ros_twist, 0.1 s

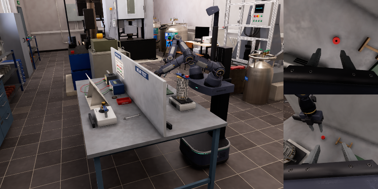R 470 -158 249, 67 47 -57, 57 -82 0, 59. L 593 42 110, -1 0 -100, 34 -94 -1, 53. Base. Camera 1308 1755 848, -29 -89 -36, -95 32 -4

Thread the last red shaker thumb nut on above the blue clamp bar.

right_twist: {linear: {x: 0.000, y: 0.000, z: 0.000}, angular: {x: 0.00, y: 0.00, z: 0.00}}
right_gripper: {position: 0.059}
left_twist: {linear: {x: 0.048, y: -0.047, z: -0.087}, angular: {x: -0.01, y: -0.02, z: 0.14}}
left_gripper: {position: 0.053}
cmd_vel: {linear: {x: 0.000, y: 0.000}, angular: {z: 0.00}}
